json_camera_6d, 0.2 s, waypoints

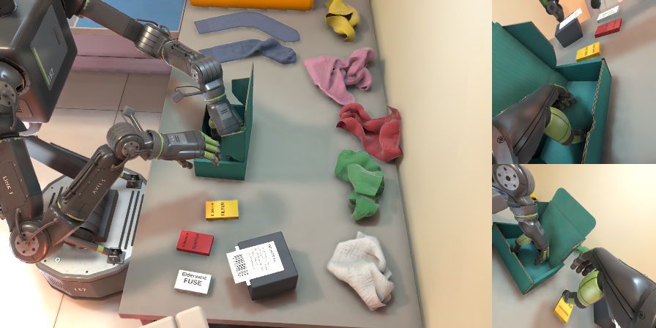R -113 -12 1200, 28 49 83, 89 -46 -4, 46, tips 15 16 124, 21 77 125, 4 78 125, -13 78 121, -28 80 109. L -67 -51 1393, -4 62 78, -57 -66 49, 55, tips 15 -12 124, 21 -83 125, 4 -81 124, -13 -84 122, -27 -87 110. Base. Camera 1853, 0 -61 -79
{"right": {"position": [-0.113, -0.012, 1.200], "rotation": [-0.360, -0.745, 0.562, 0.889, -0.457, -0.035], "gripper": 0.046, "thumb": [0.015, 0.016, 0.124], "index": [0.021, 0.077, 0.125], "middle": [0.004, 0.078, 0.125], "ring": [-0.013, 0.078, 0.121], "little": [-0.028, 0.080, 0.109]}, "left": {"position": [-0.067, -0.051, 1.393], "rotation": [-0.821, 0.426, -0.381, -0.570, -0.658, 0.492], "gripper": 0.055, "thumb": [0.015, -0.012, 0.124], "index": [0.021, -0.083, 0.125], "middle": [0.004, -0.081, 0.124], "ring": [-0.013, -0.084, 0.122], "little": [-0.027, -0.087, 0.110]}, "base": [0.000, 0.000, 0.000]}

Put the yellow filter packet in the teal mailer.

{"right": {"position": [-0.112, -0.012, 1.200], "rotation": [-0.364, -0.742, 0.563, 0.888, -0.460, -0.031], "gripper": 0.046, "thumb": [0.015, 0.015, 0.124], "index": [0.021, 0.078, 0.125], "middle": [0.004, 0.078, 0.125], "ring": [-0.013, 0.078, 0.122], "little": [-0.028, 0.080, 0.109]}, "left": {"position": [-0.069, -0.047, 1.404], "rotation": [-0.819, 0.426, -0.385, -0.572, -0.667, 0.477], "gripper": 0.059, "thumb": [0.015, -0.010, 0.125], "index": [0.021, -0.083, 0.126], "middle": [0.004, -0.084, 0.125], "ring": [-0.013, -0.084, 0.122], "little": [-0.027, -0.087, 0.110]}, "base": [0.000, 0.000, 0.000]}
